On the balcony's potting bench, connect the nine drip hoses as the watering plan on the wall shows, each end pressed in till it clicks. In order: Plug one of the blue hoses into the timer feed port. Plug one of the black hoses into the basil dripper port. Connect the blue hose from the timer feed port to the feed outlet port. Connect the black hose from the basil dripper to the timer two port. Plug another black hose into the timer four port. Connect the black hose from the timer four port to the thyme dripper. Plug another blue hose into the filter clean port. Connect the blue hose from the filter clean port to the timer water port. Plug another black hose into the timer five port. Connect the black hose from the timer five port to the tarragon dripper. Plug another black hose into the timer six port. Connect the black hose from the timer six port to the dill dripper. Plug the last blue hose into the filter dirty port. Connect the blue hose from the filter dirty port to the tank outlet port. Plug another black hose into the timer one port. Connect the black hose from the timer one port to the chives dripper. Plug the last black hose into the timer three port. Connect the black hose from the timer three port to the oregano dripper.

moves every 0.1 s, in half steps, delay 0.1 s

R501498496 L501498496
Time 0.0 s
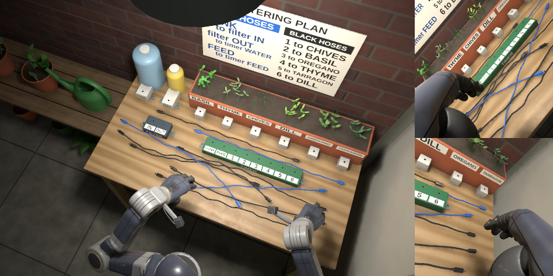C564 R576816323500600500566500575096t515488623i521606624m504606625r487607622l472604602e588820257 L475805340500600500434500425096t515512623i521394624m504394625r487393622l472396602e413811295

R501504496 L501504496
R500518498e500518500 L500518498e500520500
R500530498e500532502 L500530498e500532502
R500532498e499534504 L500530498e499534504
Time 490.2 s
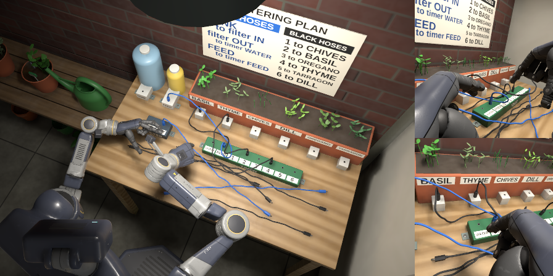C564 R470828391481593532586500551071t515488623i515604624m506544575r490540566l479539559e516797313 L439834406570552451429542444096t515512623i524395624m507394625r490460566l478461560e361850352

hold
hold
hold
hold
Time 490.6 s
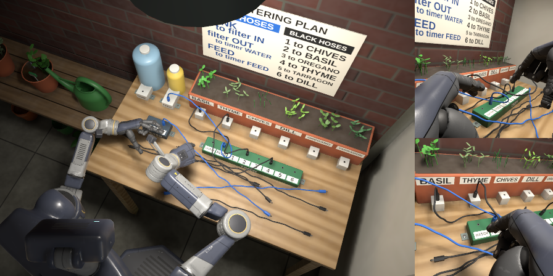C564 R470828391481593532586500551071t515488623i515604624m506544575r490540566l479539559e517797313 L440834406570552451429542444096t515512623i524395624m507394625r490460566l478461560e361850351

hold
hold
R531502481498496498500t500510501i500496501 L529498482498498502500t500490502i500504501m500505500
R560502463495492495500t500516501i500488501 L558498466495496505500t500482502i500512501m500513500
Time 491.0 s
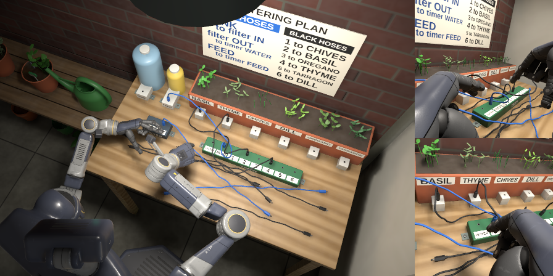C564 R470828391481593532586500551071t515488623i515604624m506544575r490540566l479539559e516797313 L440834406570552451429542444096t515512623i524395624m507394625r490460566l478461560e361850351

R581502450493490495500t500516497i500488501e559502434 L578498455493496507500i500512500m500513500
R589504445491488493500t500514490i500492499e560498424 L586498450491494507500t500489500i500508499m500512500
R592504443491488491500t501513483i500491489e555500417 L589498449491494507500t500489499i500508499m500512500
R589504445491488493500t501510486i500489484e550500413 L586498450491494507500t500487499i500512500m500512500
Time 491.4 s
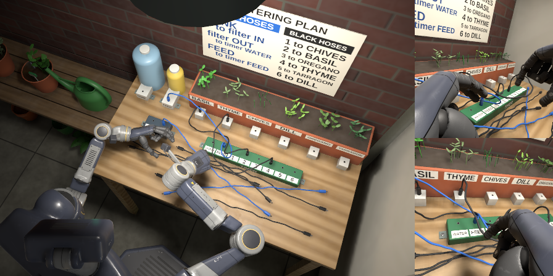C564 R487829382484595526582499557045t515507620i515591626m506544575r490540566l479539559e529798300 L456834398569552450429535439072t515494625i524408625m507408625r490460566l478461560e365852350

R591504445491488493500t501512492i501490484e542502409 L586498450491494507500t500486500i500512500m500512500
R591504445491488493500t501510497i502490491e534500410 L588498451491494507500t500489500i500512500m500512500
R591506445491488493500t501511499i501490497e525498413 L588496451491494507500t500492500i500512500m500512500
R591506445489488490500i501489500e521498412 L586498450491492507500t500501500i500501500m500501500r500500499
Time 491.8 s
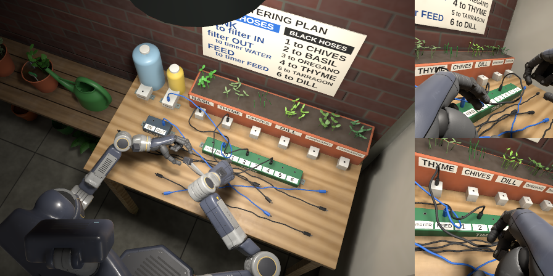C564 R507830370487597518576498565023t517522607i516576608m506544575r490540566l479539559e538798280 L475833387568552449430527434042t515479624i524422625m507423625r490460566l478461560e370852352

R589504445491488491500t499497500i500499500m500500499r500500499e513500417 L586498450491492507500t500498500i500501500m500501500r500500498l500500498
R589504445491488493500t500496500i500500499m500500497r500500497l500501498e506500422 L586498450491494507500t500501500i500501500r500499500l501500500
R589512447491488493500t500499500i500497500m500500499r499500500l501500500e501504427 L586498450491494507500t500497500i500505500m500504500r500500499l501500499
R587522449491488493500m500500501r500500501l500500501e498504431 L586500452491492507500i500503500r500500501l500500501
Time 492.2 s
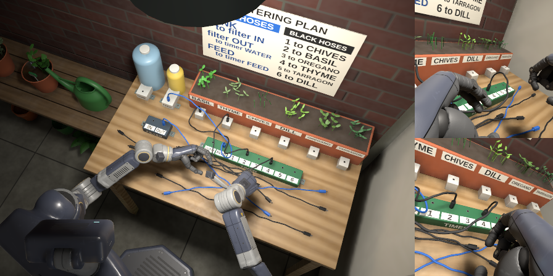C564 R528832358492599510570498572018t517524606i517570608m506544574r490540565l478539559e542798261 L495833377567552448432518429035t515477624i524427625m507427625r490460565l479461559e378849360

R581538450491488493500t500504500 L588502453491492507500m500501500
R574552455493490493500t500502500i500498499m500500501 L586504452491494507500t500496500i500502500m500501500r500500499l500500499
R560570463495492493500t500502500i500498499m500500498r500500498l501500498 L584512454491494507500t500499500m500501500r499500500l501500500
R547582469495494493500t500499500m500501500r499500500l501500500e486534470 L584524456491492505500t500497499i500503499m500503499r500500498l501500499e571482501
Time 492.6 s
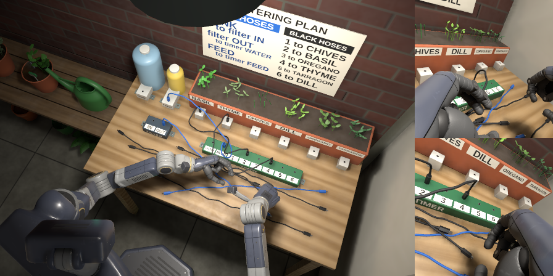C564 R549842346497600503563499578012t517527606i517565608m506543574r490540566l478539560e540804244 L518834365567552447434508425028t515473624i524431625m507430625r490460565l478461559e398845366

R534588479497494495500t500500499i500497499m500500499r500500499l500500499e486532484 L579536457491492505500t500502500i500501500m500501500r500500501l500500501
R522588485498496498500t501501500i500501500m500500501r500500501l500500501e485538490 L573542461491494507500
R511578492i500499500r500500499l500500499e486538498 L557540468493496505500
R501560496i500501501m500500501r500500501l500500501 L540534480495496503500
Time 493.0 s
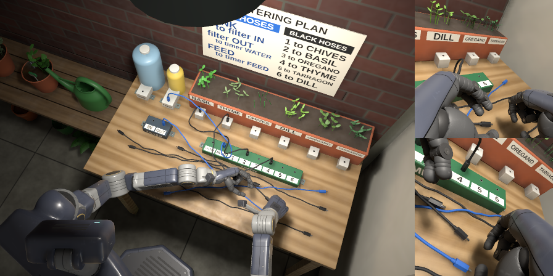C564 R556860342499600501560500580011t517528606i518564607m506543573r490540565l479539559e537809241 L534841356567552447437501422027t515474624i524432625m507432625r490460566l479461559e409842364

R496532499 L518520491
hold
hold
hold
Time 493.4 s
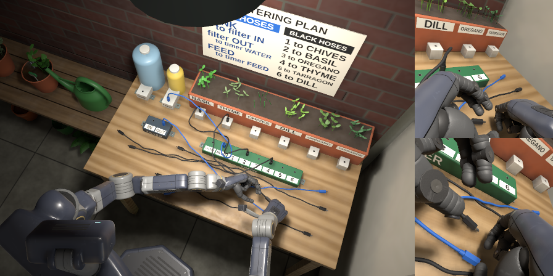C564 R557868342500600501560500580010t518529606i518565608m506543574r490540566l478539560e535814241 L540846353567552446438499421028t515475624i524432625m507431625r490460566l478461559e413841362

hold
hold
L495498503
hold
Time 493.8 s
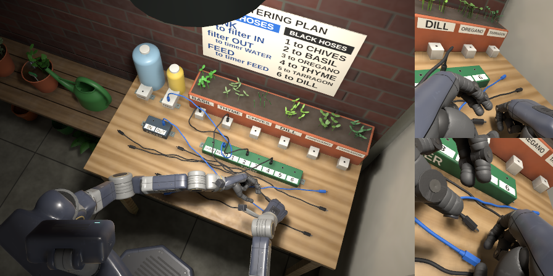C564 R557868342500600501560500580010t518529606i518565608m506543574r490540566l478539560e535814241 L540846354567552447438499421028t515475624i524432625m507431625r490460566l478461559e413841362

R496498501 L496498501
hold
hold
hold
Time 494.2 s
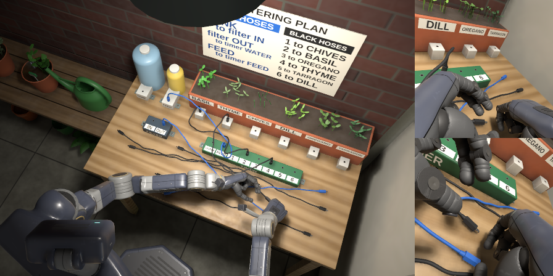C564 R557868342500600501560500580010t518529606i518565608m506543574r490540566l478539560e535814241 L540846354567552447438499421028t515475624i524432625m507431625r490460566l478461559e413841363

R498510500498498500500
R498522500
R498526500500498498500
R496524499500498498500
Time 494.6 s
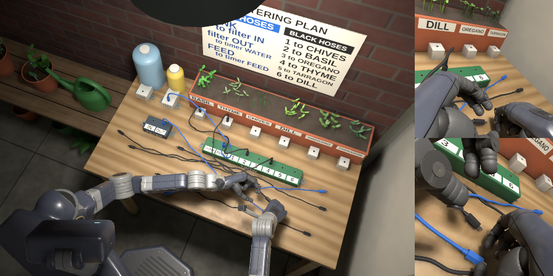C564 R557872342500600500559500581010t518529606i518565608m506543574r490540566l478539560e535815242 L540846354567552447438499421028t515475624i524432625m507431625r490460566l478461559e413841363

R498520500
R498516500
R496508499
R498506500t500500501
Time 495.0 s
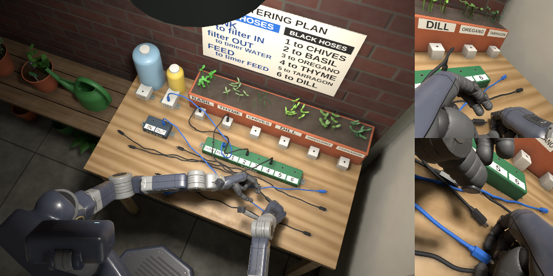C564 R557875342501600500558500581010t518529605i518565608m506543574r490540566l478539560e534817242 L540845354567552447438499421028t515475624i524432625m507431625r490460566l478461559e413841363

hold
hold
Rt500499501i501495500
hold
Ri500495500
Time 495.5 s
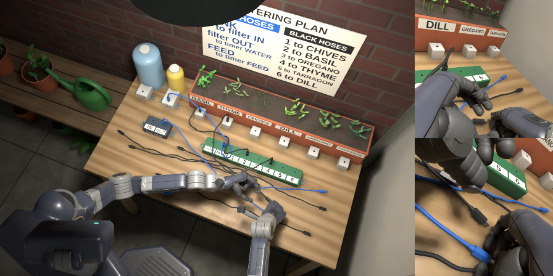C564 R557875342500600500558500581010t518529605i518564608m506543574r490540566l478539560e534818242 L540846354567552447438499421028t515475624i524432625m507431625r490460566l478461559e413841363

Ri500495500
Ri500495500
Ri501494500
Ri501494499
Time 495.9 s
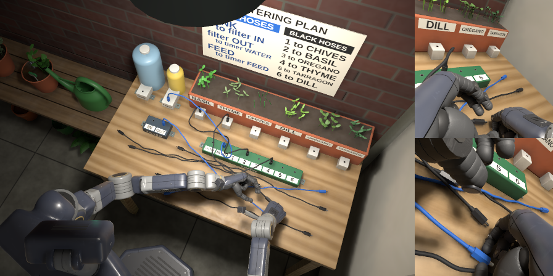C564 R557875342500600500558500581007t518529605i518557608m506543574r490540566l478539560e534818242 L540846354567552447438499421028t515475624i524432625m507431625r490460566l478461559e413841363

Ri501495499
Rt500501501i500498499
Rt500504500i500497498m500500498r500500498l501500498
Ri500496497m500500497r500500497
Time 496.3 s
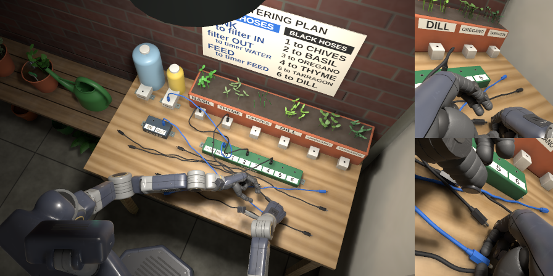C564 R557875342500600500558500581005t518529606i519553608m506543574r490540566l478539560e534818242 L540846354567552447438499421028t515475624i524432625m507431625r490460566l478461559e413841363

Rt500504499m500500497l501500497
Ri501495498m500500497r500500497 L500500502
Rt500503499m500500497r500500497l501500497
Rm500500497r500500497
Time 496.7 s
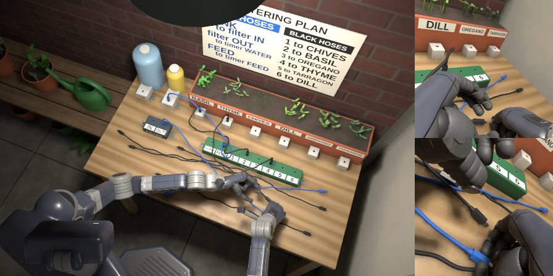C564 R557875342500600500558500581003t518531606i519554608m506544570r490540563l479539557e534817242 L540846354567552447438499421028t515475624i524432625m507431625r490460566l478461559e413841363

hold
R500498502500500502500t500506497i501492496m500500497r500501497l500501498 L500500498
R500482502503500505500i502491495m500500497e505486497 L505502495
R498470500510500512500t501507496m500500497r500501497l500501498 L509504493
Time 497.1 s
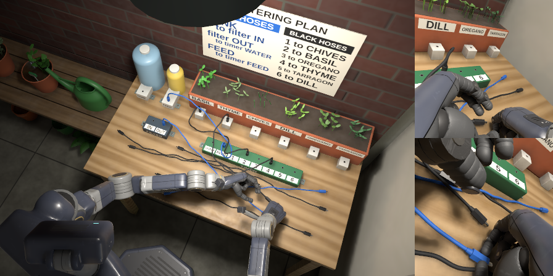C564 R557875342500600500558500581002t518532607i519554609m506544567r490540560l479539554e534817242 L540846354567552447438499421028t515475624i524432625m507431625r490460566l478461559e413841363

R496464497515500521500i502490494m500501498l500501498 L508502489
R499466496520500525500m500501498r499501498 L506500487
R498470498522500528500 L508502489
R498478500520500527500 L509504493
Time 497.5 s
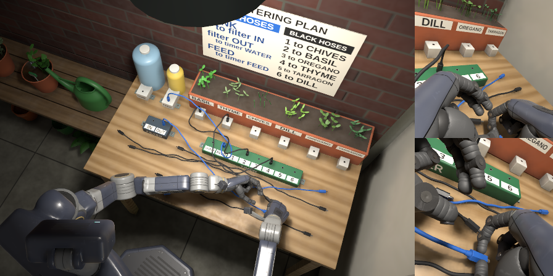C564 R556868342486598510558500581001t518533607i525553609m506545564r490541557l479541552e534816238 L542847352567552447438499421028t515475624i524432625m507431625r490460566l478461559e415841362

R498486500518500525500i495492495r500502499l500501499 L509504491498500500500
R498492500518500525500 L509504491
R498492500519502523500 L507504491
R498492498517502523500e488522498 L507502491
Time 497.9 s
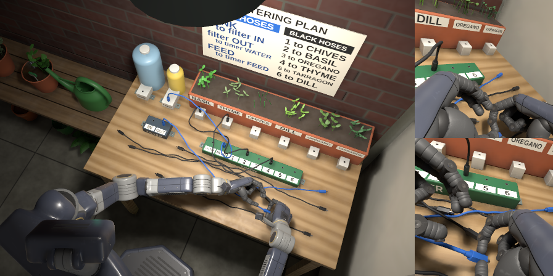C564 R556865343466591524558500581001t517533608i524554609m506545563r490543556l478542551e530820235 L545848350567551446438498421028t515475624i524432625m507431625r490460566l478461559e418840361

R498494498517500523500e490520502 L507502491
R498494500519500523500 L507502491
R496496499519500523500 L509502491
R496496499515500522500 L509504491
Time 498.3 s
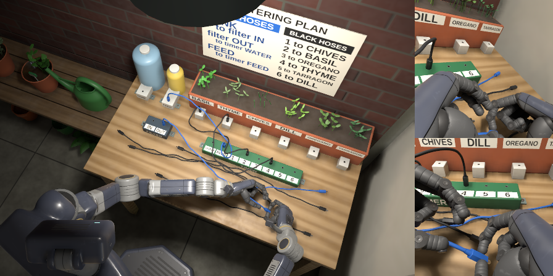C564 R555863343451579536559500581001t518533607i523554609m506545563r490543556l478542551e527826235 L547849348567551446438498421028t515475624i524432625m507431625r490460566l478461559e420840360

R496496499513500518500 L507504491
R498496502510500512500 L505502493
hold
R496500499
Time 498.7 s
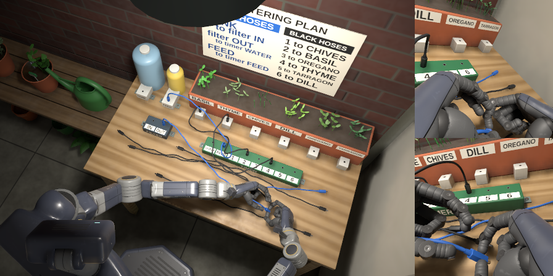C564 R555862343441568544559499581001t518533607i523554610m506545563r490543556l478542551e524831237 L550850347567551446438498421028t515475624i524432625m507431625r490460566l478461559e422839359

hold
hold
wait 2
R496498499 L496498497
hold
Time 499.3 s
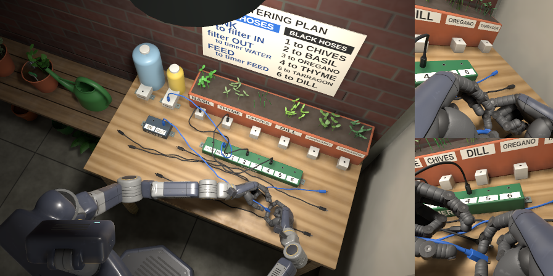C564 R555862343441567544559499581001t518533607i523554610m506545563r490543556l478542551e524831237 L550850347567551446438498421028t515475624i524432625m507431625r490460566l478461559e422839358

hold
hold
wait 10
L496506499496500497500
L496512499493500493500t500495499i500503499m500502499r500500499l501500499
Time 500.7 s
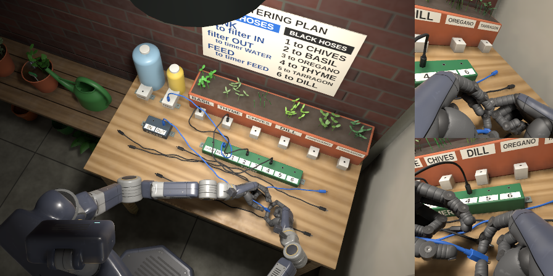C564 R555862343441567544559500581001t518533607i523554610m506545563r490543556l478542551e524831237 L550850347567551446438498421028t515475624i524432625m507431625r490460566l478461559e422839358

L496514501493502491500t500497500i500503500m500503500r500500501l501500500
L496512501493502493500i500501500m500501500r500500499
Rt500505496 L496514501493502493500t500494499i499503500m500503500r500500498l500500499
L496514499493502491500t499500500i500501500m500501500r500499500l500500501
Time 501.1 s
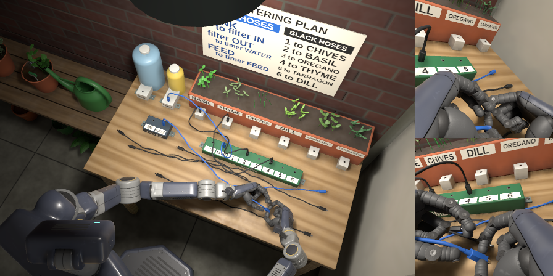C564 R555862343441567544559500581001t518533607i523554610m506545563r490543556l478542551e524831237 L550853346569545443437497422023t515472624i524434625m507434625r490460566l479461559e420841358

L496514499493502493500t500496499i500503499m500503499r500500499l500500499
L496514499493502493500t500501500i501500500m499500500r500500501l500500501
L496512499493500491500t500495499i500502499m500502499r500500499l500500499
L496514501493500493500t501491498i499504499m500504499r500500497l501500497
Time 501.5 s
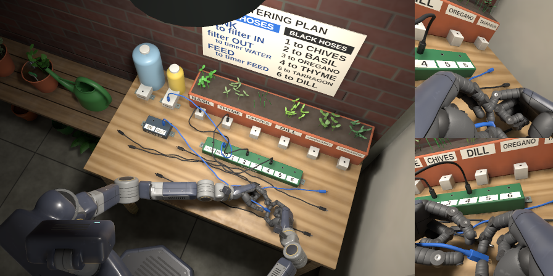C564 R555862343441567544559500581001t517533607i523554610m506545563r490543556l478542551e524831237 L550856346570538440436497423018t515469623i524437625m506436624r490460565l479461559e418841359

L496512499493502493500t501490498
L496510501493502493500t499505501i500497501m500498501r500500502l500500502
L498506502t499510503r500500502l500500503
Lt499511502r500500502
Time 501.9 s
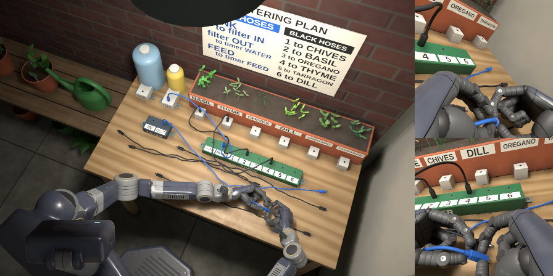C564 R555862343441567544559500581001t517533607i523554610m506545563r490543556l478542551e524831237 L549859347572530437435496424009t516463622i523439624m506439624r490460563l479461557e418839362

Lt500504501r500500501
Lt501500500
Lt500498500
hold
L496496497
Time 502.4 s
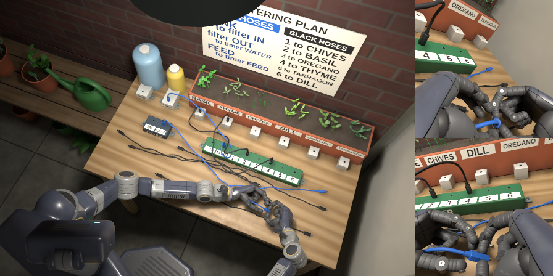C564 R555862343441568544559499581001t517533607i523554610m506545563r490543556l478542551e524831236 L550859347572530437435496424022t515472625i523435625m506435625r490460566l479461559e418839362

hold
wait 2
L496498497
hold
hold
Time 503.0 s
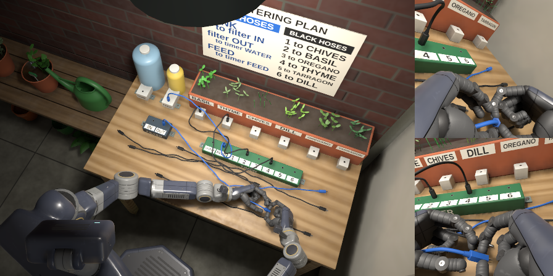C564 R555862343441568544559500581001t516533607i523554610m506545563r490543556l478542551e524831236 L549859346572530437435496424021t515471625i523435625m506435625r490460566l479461559e418839362

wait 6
L497500495
Ri498490493 L495502493
L495502495
hold
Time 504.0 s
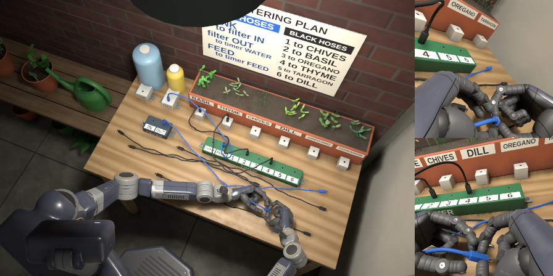C564 R555862343441567544559500581001t516533607i523554610m506545563r490543556l478542551e524831236 L549859346572530437435496424021t515471625i523435625m506435625r490460566l479461559e417840361

hold
hold
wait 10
Lt500494500i500504501m500504501
hold
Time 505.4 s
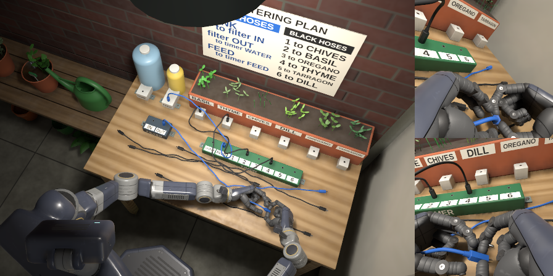C564 R555862343441568544559499581001t516533607i523554609m506545563r490543556l478542551e524831236 L549860346572530437435496424020t515471625i523435625m506435625r490460566l479461559e417840361

Lt500494500i500505500m500505500
Lt500495500i500507500m500506500
Lt500495500i500507500m500506500
Lt500495500i500501500m500506500
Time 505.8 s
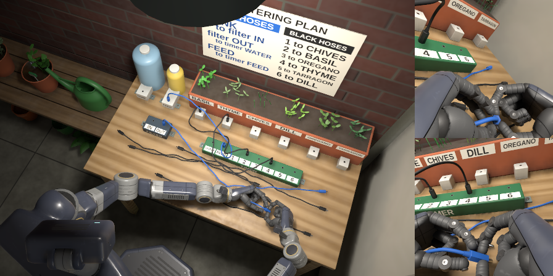C564 R555862343441568544559499581001t516533607i523554609m506545563r490543556l478542551e524831236 L549860346572530437435496424008t515464625i524441626m506441626r490460566l479461559e417840361

Lt500499500i500499499m500506500
Lm500506500
Lm500506499
Lt501496499i500502500m500501499
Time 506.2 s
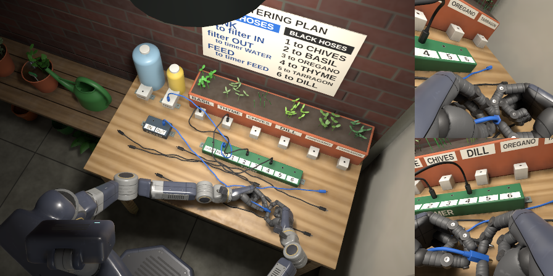C564 R555862343441567544559499581001t516533607i523554609m506545563r490543556l478542551e524831236 L549860346572530437435496424001t514462625i524442626m506450626r490460566l479461559e417840361

Lt501493498i499504499m500501498r500500498l500500498
Lr500500497
Ll500500497
Lr500499498
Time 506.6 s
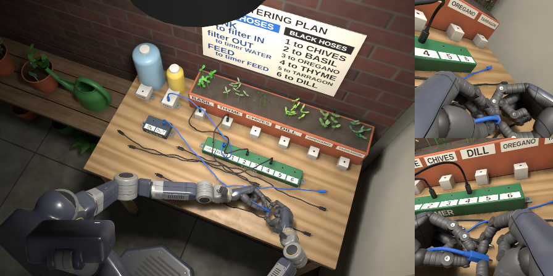C564 R555862343441567544559500581001t516533607i523554609m506545563r490543556l478542551e524831236 L549860346572530437435496424000t515459624i523443625m507450625r490460564l479461558e417840361

Lr500499498l500499498
hold
hold
Lr500500499
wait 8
Rt501503498i498493496
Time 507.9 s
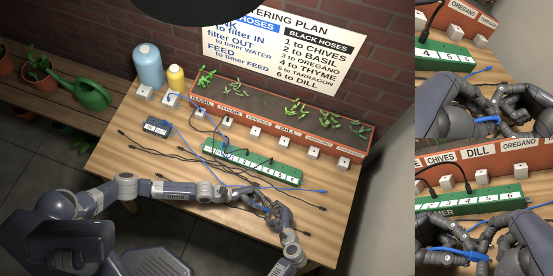C564 R555862343441567544559499581001t516533607i523554609m506545563r490543556l478542551e524831236 L549860346572530437435496424000t515459624i523444625m507449625r490459561l478460555e417840361

Rt500499500i500499500
Rt500498500i501501500
Rt500497500i501503500
Rt500496500i501505500
